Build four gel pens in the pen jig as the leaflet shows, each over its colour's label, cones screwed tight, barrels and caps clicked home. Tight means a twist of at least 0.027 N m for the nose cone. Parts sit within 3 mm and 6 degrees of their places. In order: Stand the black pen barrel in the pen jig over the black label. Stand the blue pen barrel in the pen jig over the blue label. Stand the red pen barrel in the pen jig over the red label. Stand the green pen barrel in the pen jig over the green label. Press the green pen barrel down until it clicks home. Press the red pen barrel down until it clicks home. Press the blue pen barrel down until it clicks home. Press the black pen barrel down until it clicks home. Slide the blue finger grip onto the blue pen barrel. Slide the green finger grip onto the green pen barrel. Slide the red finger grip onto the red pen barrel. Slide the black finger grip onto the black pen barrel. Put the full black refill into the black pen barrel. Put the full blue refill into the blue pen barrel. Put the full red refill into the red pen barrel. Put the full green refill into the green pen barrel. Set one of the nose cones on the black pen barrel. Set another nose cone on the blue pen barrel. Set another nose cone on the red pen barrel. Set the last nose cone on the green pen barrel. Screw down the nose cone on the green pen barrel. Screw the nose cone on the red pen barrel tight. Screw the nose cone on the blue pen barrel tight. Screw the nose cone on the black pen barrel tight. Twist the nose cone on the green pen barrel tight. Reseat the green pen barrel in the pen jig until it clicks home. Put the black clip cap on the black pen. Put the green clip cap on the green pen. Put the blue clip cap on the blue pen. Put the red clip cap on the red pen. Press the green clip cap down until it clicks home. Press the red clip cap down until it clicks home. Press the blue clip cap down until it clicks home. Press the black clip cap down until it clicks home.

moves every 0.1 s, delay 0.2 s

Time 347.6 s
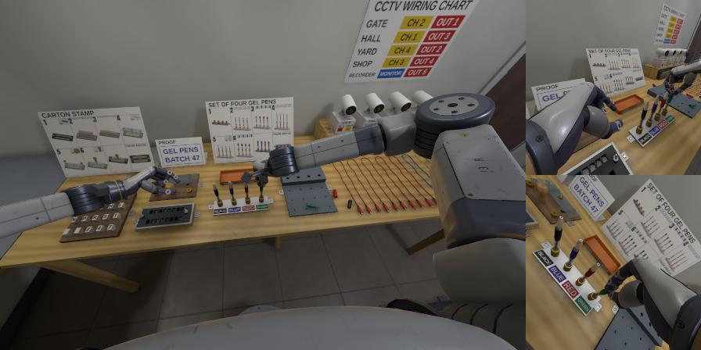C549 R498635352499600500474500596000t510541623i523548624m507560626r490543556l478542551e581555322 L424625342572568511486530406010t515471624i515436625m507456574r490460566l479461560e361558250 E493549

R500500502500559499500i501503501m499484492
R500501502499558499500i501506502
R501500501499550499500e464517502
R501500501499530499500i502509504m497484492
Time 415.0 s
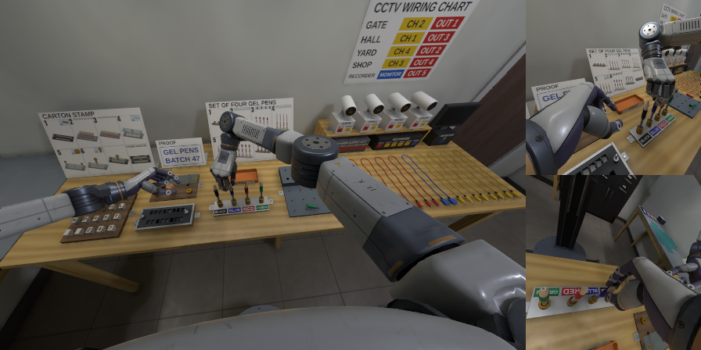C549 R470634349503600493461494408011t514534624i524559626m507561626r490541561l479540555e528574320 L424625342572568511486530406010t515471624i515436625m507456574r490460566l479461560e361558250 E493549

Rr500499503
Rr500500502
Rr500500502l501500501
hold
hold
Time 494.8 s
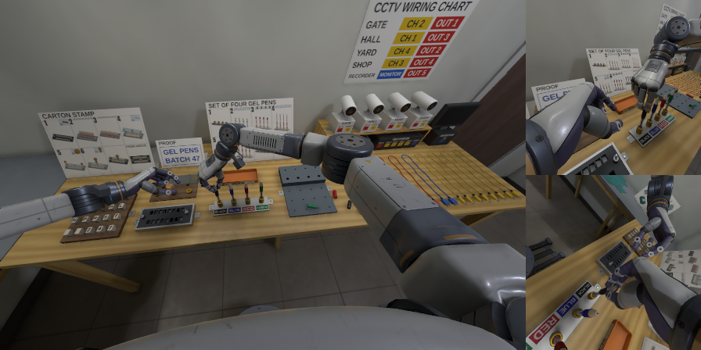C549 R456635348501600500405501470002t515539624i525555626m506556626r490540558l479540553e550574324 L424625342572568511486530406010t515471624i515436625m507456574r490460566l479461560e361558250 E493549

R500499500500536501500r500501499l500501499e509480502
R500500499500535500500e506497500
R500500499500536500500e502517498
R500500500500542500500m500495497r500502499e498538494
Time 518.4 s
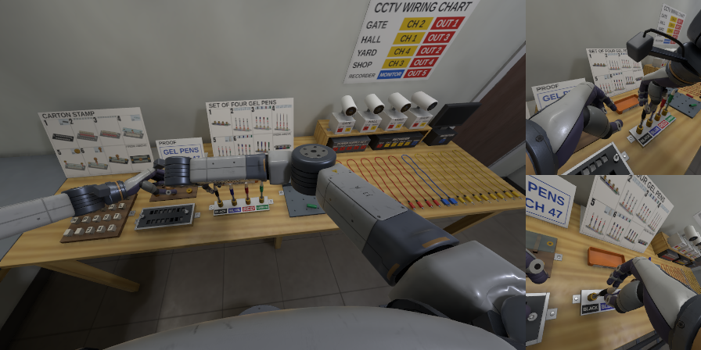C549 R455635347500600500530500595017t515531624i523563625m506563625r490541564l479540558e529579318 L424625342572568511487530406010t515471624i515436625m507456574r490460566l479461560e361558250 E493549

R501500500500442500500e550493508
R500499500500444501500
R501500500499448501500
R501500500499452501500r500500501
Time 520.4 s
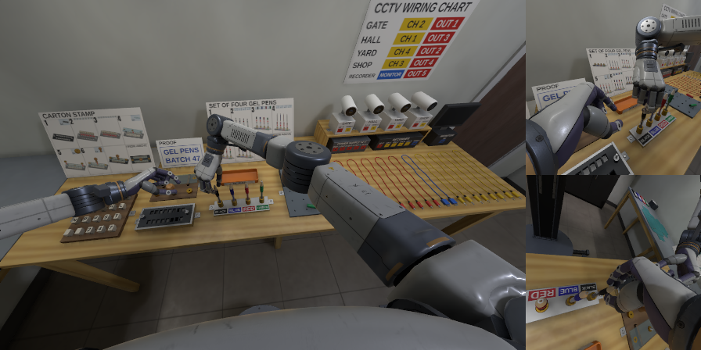C549 R456634348500600500450500414017t515531624i523563625m506563625r490540566l479540559e523576317 L424625342572568511486530406010t515471624i515436625m507456574r490460566l479461560e361558250 E493549

Rt500504500i500496500m500496500
hold
Rt500504500i500495500m500496500
Rt500504500i500495500m500496500
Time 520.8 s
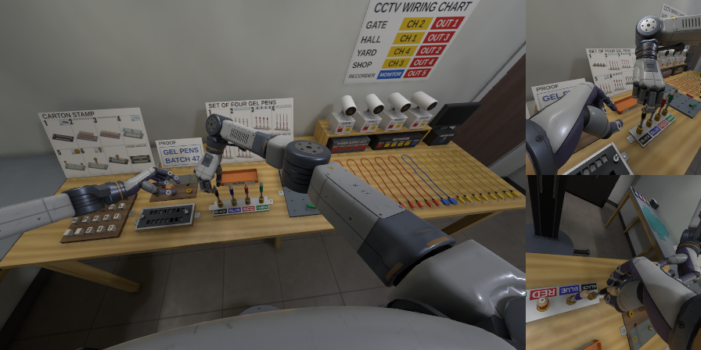C549 R456634348500600500449500414011t515533624i523560625m506560625r490540566l479540559e523575317 L424625342572568511486530406010t515471624i515436625m507456574r490460566l479461560e361558250 E493549

Rt500504500i500495500m500496500
Rt500504500i500500499m500501500
Rt500502499i500497499m500499499
Rt500509497i499494498m500495498r500500498l500500499
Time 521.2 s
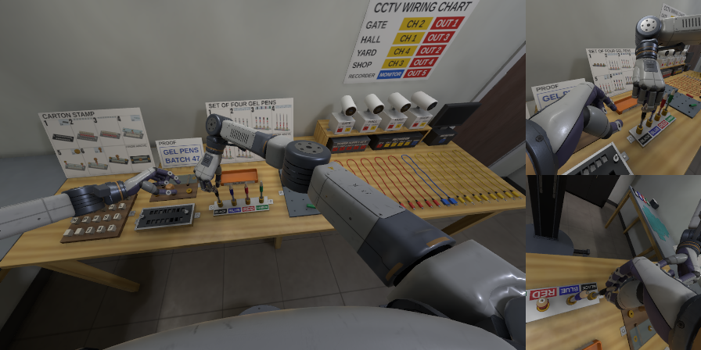C549 R455634348500600500449500414005t515536625i524557626m506557626r490540566l479540559e523575317 L424625342572568511486530406010t515471624i515436625m507456574r490460566l479461560e361558250 E493549

Rt501514494i498490497m500491496r500500497l500500497
Rt501511496i498493497m500493497l501500497
Rr500500497
Rr500500497l501501498
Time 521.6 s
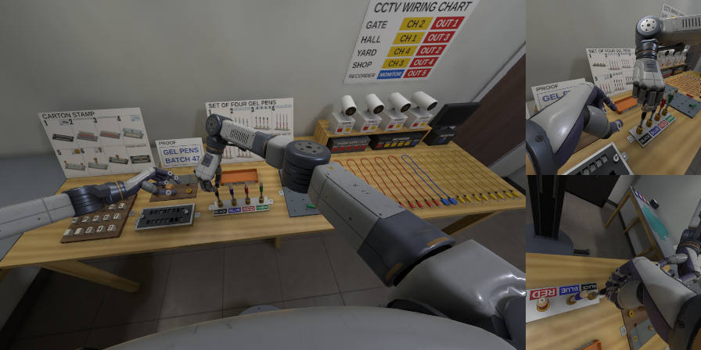C549 R456634348500600500449500414003t516539624i524556625m506557625r491540564l478540557e523575317 L424625342572568511486530406010t515471624i515436625m507456574r490460566l479461560e361558250 E493549

R500500501500508500500t501511496l500500498
R501500501500523500500r500500497l500500498e537504513
R502500500500536500500t501513496i498493498m499493497l500500498
R502500500500544500500t501514494i498492497m499492496r499500497l500501498
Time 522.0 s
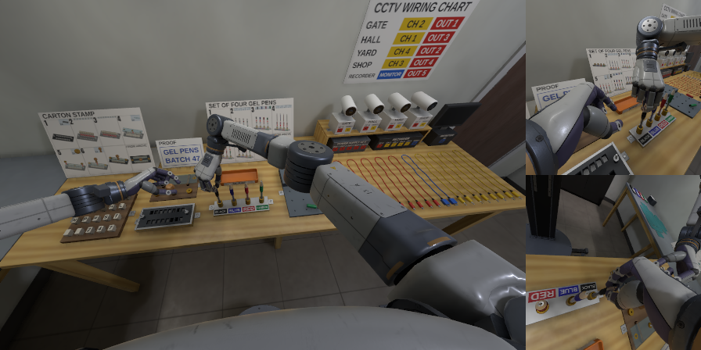C549 R456635348500600500443500418003t516538624i524556625m506556625r491540561l479540555e525576318 L424625342572568511486530406010t515471624i515436625m507456574r490460566l479461560e361558250 E493549

R501500500500550501500t503515494i498491497m499490495r499501498l500501498e557497510
R500500500500549501500e548484508
R500500500500544501500t505515495r500501499l500501499
R500500500500539501500r500501499l500501499
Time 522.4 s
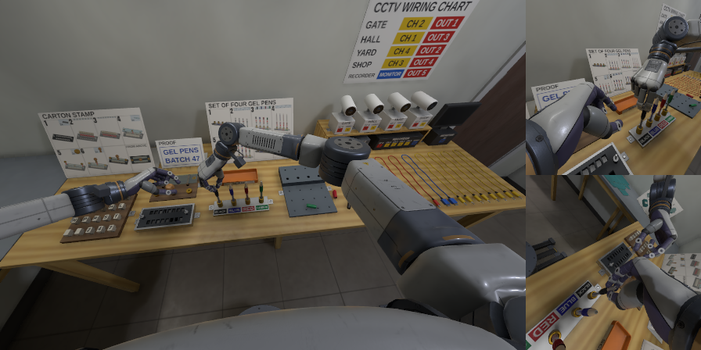C549 R456635348501600500406501467001t513540623i524555625m505557625r490540558l479541552e547577323 L424625342572568511486530406010t515471624i515436625m507456574r490460566l479461560e361558250 E493549

R500500500500537501500t506512496i498494498m500491496e513481503
R500500500500536500500t507509497i499496499m500492497r500501499e509497500
R500500500500536500500r500501499e506516497
R499501500500539500500r500502499e500532494
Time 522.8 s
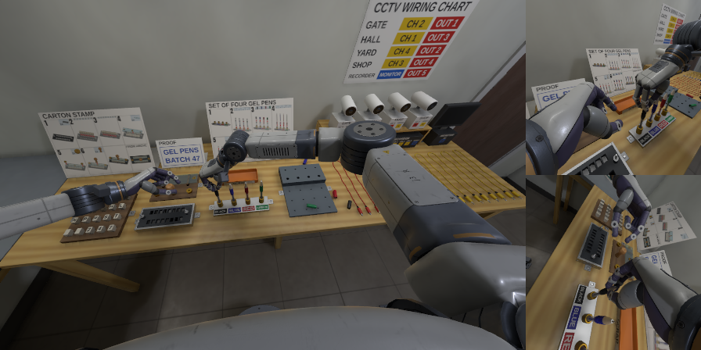C549 R456634347500600500404500526001t512540623i524553625m505557625r490541557l478542551e558569325 L424625342572568511486530406010t515471624i515436625m507456574r490460566l479461560e361558250 E493549

R499501501500547500500i499498499m500491495e491536492
R499501502500555500500t504512496i499497499m500488494
R500500502501558500500t502514495m500487493
R500500502501558499500t501516494i499498499m500487493e456512493
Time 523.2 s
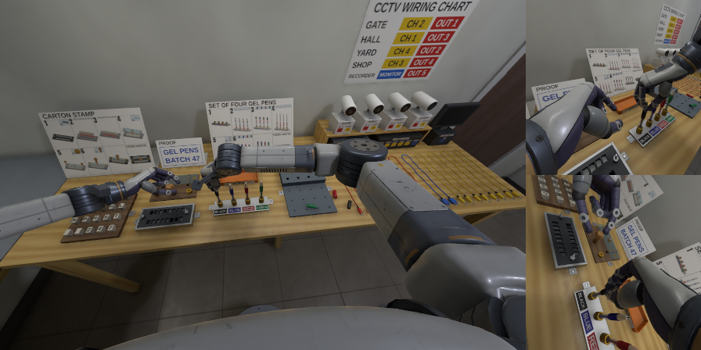C549 R456635347500600499430500572000t517540623i523550624m505558626r490543556l478542551e557579323 L424625342572568511486530406010t515471624i515436625m507456574r490460566l479461560e361558250 E493549

R500500502500558499500t500515494i499500500m500486493
R500500502500558499500t500515494i500502500e446501489
R501500501500558499500i501504501e446490489
R501500501500549499500e454485490
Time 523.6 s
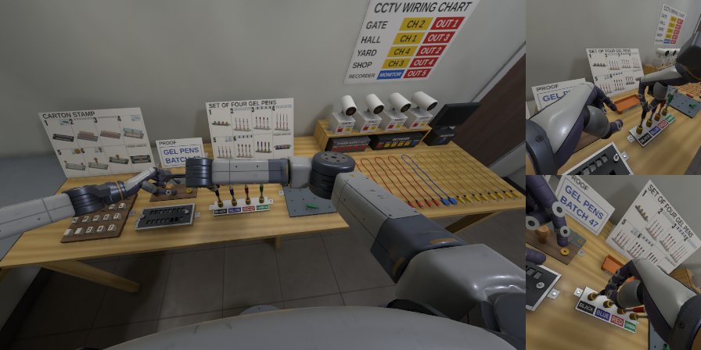C549 R455635347499600499514501599000t517541623i522546622m505558626r490543556l478542551e536586319 L424625342572568511486530406010t515471624i515436625m507456574r490460566l479461560e361558250 E493549

R502500501500529499500i501507503
hold
Rt501514495i502508504
hold
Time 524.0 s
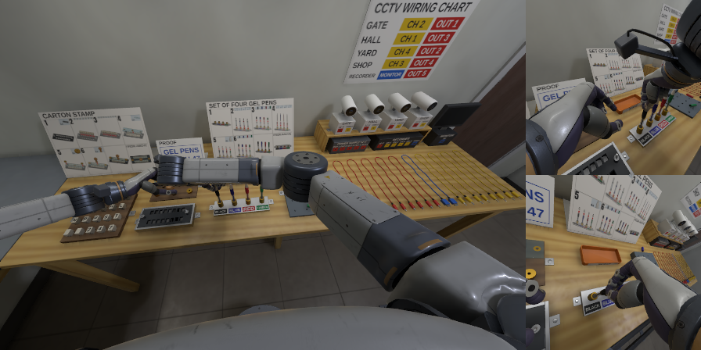C549 R455635347500600500556500583000t516541623i522545621m505559626r490543556l478542551e524582316 L424625342572568511487530406010t515471624i515436625m507456574r490460566l479461560e361558250 E493549

hold
Rt500513494i502508503m500483491
Rt500511495i501507503m500486493
Rt500505498i501503501m500494497
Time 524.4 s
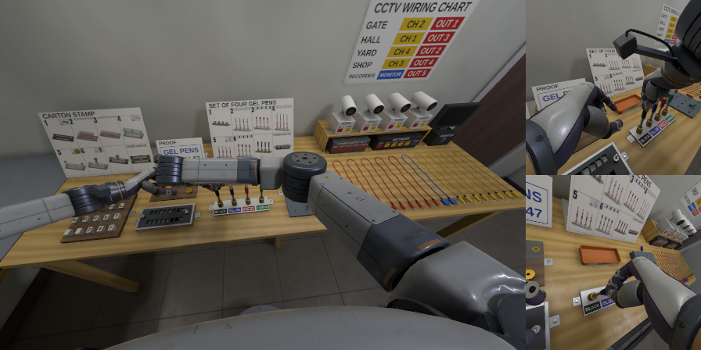C549 R455635347500600500556500583000t516542623i522545622m505559626r490543556l478542551e524582316 L424625342572568511486530406010t515471624i515436625m507456574r490460566l479461560e361558250 E493549

Rt500499500i500501500m500501500
Rt500498500i501504500m500503500
Rt501496500i501507501m500505500
Rt500491500i502514502m500508499r500498504l500499503
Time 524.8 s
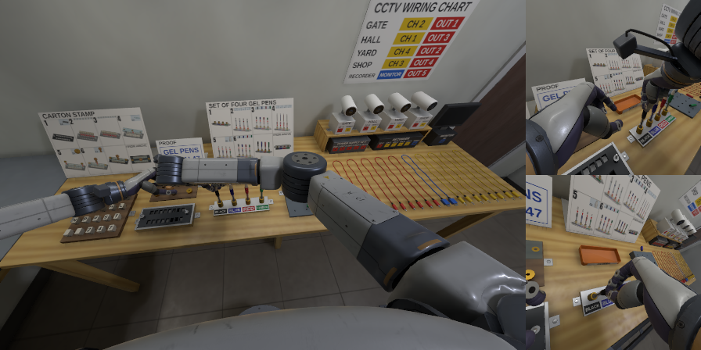C549 R455635347500600500556500583000t515539624i522544621m505561627r490543556l478542551e523582315 L424625342572568511486530406010t515471624i515436625m507456574r490460566l479461560e361558250 E493549

Rt500491500i502520504m500505499
Rt500494501i502525506m501500500r500498507l501498505
R503501502499498500500i501525506m501498500l500499503
R501501500499483500500i500507502r500500503l500500503
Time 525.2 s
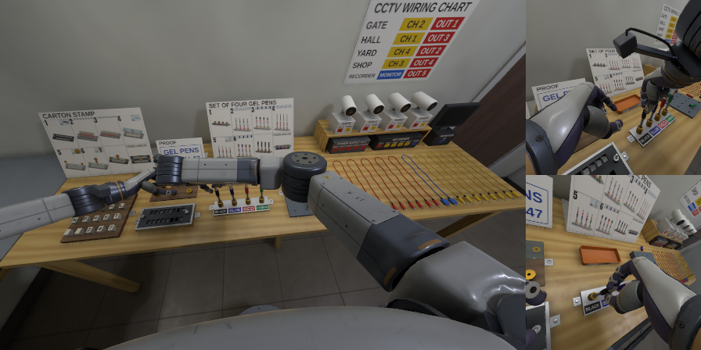C549 R455634347500600501556499583017t515530624i523557622m505567626r490541559l478541554e523582316 L424625342572568511486530406010t515471624i515436625m507456574r490460566l479461560e361558250 E493549

R500500500500463500500i500496500r500500502l500500502e533490515
R500500500500451500500i500492499r500500502
R501500500500447500500m500499500l500500501
R501500499499446500500r500500501l500500501e548491511
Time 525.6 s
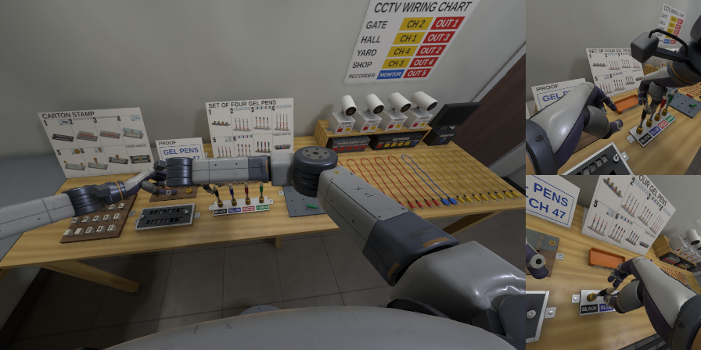C549 R456634347500600500518500598022t515529624i524567626m506566626r490541565l478540558e534579320 L424625342572568511487530406010t515471624i515436625m507456574r490460566l479461560e361558250 E493549

R501500500499447500500
R501500500499447501500e541488506
R500500500500447501500l501499501
R500499500500451501500e522482504
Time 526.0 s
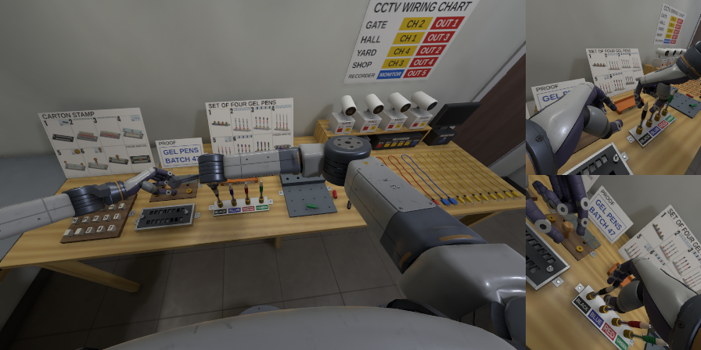C549 R456635347501600500447501585021t515529624i524565625m506565626r490540566l478540559e552575323 L424625342572568511486530406010t515471624i515436625m507456574r490460566l479461560e361558250 E493549

R500499501500457501500
R499498502499461501500
R499499501499463501500
R499499502499463501500
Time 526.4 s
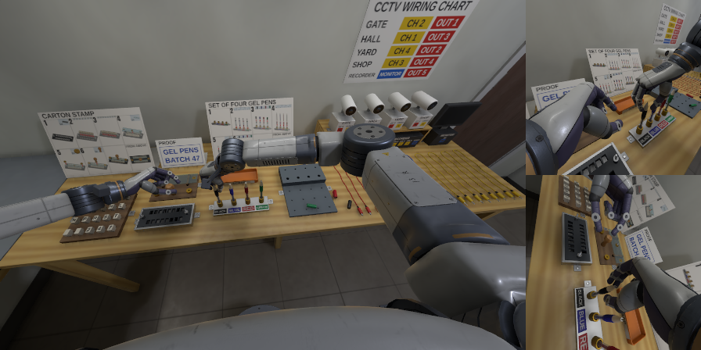C549 R456634347501600501410501543021t515529624i524565625m506565626r490540566l479539560e557570325 L424625342572568511486530406010t515471624i515436625m507456574r490460566l479461560e361558249 E493549

R500500501500463501500
R500500501500460501500e482513497
R499500500500457500500
R499500501500453500500
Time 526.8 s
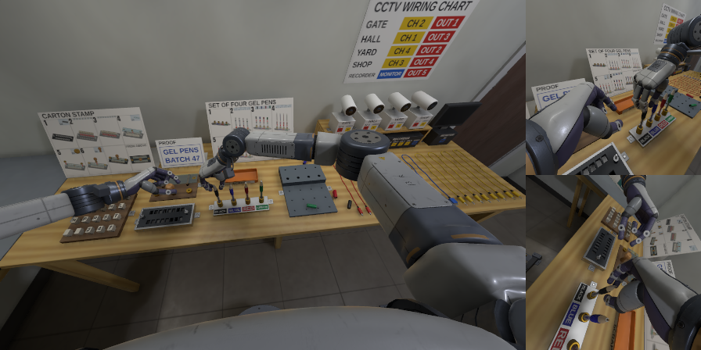C549 R456634348501600500401501486021t515529624i524565625m506565626r490540566l479539560e554575324 L424625342572568511486530406010t515471624i515436625m507456574r490460566l479461560e361558249 E493549

R499501500500451500500
R499499500500463501500e455495494
R499499499500482500500
hold
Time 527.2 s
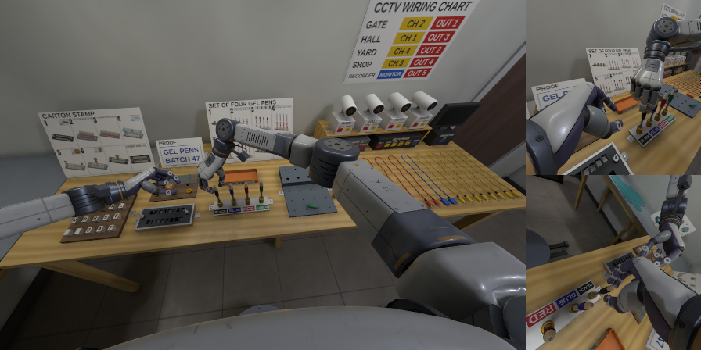C549 R456635348500600500425500434021t515529624i524565625m506565626r490540566l479539560e541577322 L424625342572568511486530406010t515471624i515436625m507456574r490460566l479461560e361558249 E493549

hold
R501500500500500500500
Rt500505500i500496500m500494500
hold
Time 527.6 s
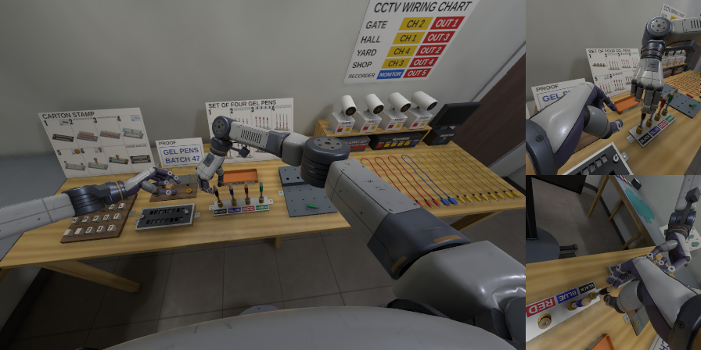C549 R456634348500600500431500428021t515529624i524565625m506565626r490540566l479539560e534576321 L424625342572568511486530406010t515471624i515436625m507456574r490460566l479461560e361558250 E493549

Rt500505500i500496500m500494500
Rt499505500i500495500m500494500
Rt499505500m500494499
Rt500505500i500495500m500499499
